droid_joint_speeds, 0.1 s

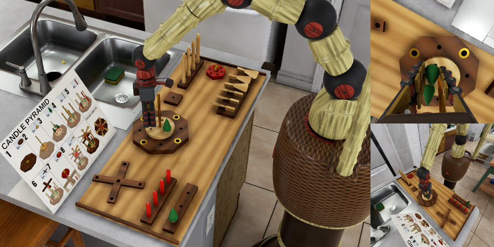R joints -5 33 31 77 1 40 -21, 666 56 107, -2 1 -100, 42 -91 -2, 28. Torso joints 424. Base. Camera 94 1247 1385, 24 -67 -70, -94 -34 0

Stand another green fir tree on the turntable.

[0.03, 0.05, 0.01, -0.04, 0.00, -0.04, 0.05, 0.83, 0.000, 0.000, 0.000, 0.00]
